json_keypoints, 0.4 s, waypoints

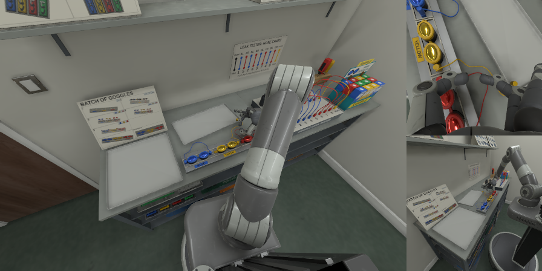R 562 -239 893, 19 58 -79, 97 -24 6, 21, tips 0 -23 158, 30 125 157, 0 21 160, -30 121 160. Base. Camera 13 139 1592, 61 -15 -78, -24 -97 0
{"arm": {"points": [539.4, -308.5, 988.1, 542.6, -234.2, 891.7, 582.3, -244.1, 894.1], "thumb": [0.0, -23.3, 157.8], "index": [30.3, 124.6, 157.0], "middle": [0.0, 20.9, 160.0], "ring": [-30.3, 121.3, 160.1]}, "base": [0.0, 0.0, 0.000]}

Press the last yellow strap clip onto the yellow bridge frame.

{"arm": {"points": [571.1, -298.2, 1000.4, 584.9, -245.0, 891.7, 621.7, -263.8, 895.1], "thumb": [0.0, -23.2, 158.0], "index": [30.3, 125.1, 157.1], "middle": [0.0, 21.0, 159.9], "ring": [-30.3, 125.6, 155.8]}}
